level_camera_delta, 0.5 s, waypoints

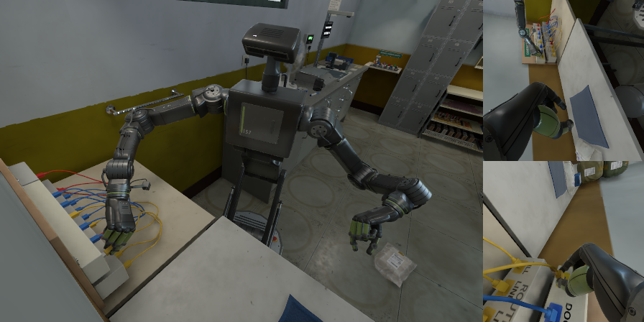R -320 599 353, -41 74 -53, 77 -3 -63, 2, tips 13 35 124, 16 58 126, 7 45 63, -10 43 55, -22 42 51. L 409 557 365, -16 73 -67, 97 -1 -24, 12, tips 16 -28 125, 15 -66 126, 6 -44 74, -10 -41 66, -21 -39 59. Base. Camera 763, 5 59 80, 100 -9 0

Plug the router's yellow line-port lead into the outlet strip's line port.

R495499495505499504498t507537481i507463479m500500500r499499500l500500500 L500500500500499500499t500500500i500500500m500500500r500500500l499500499
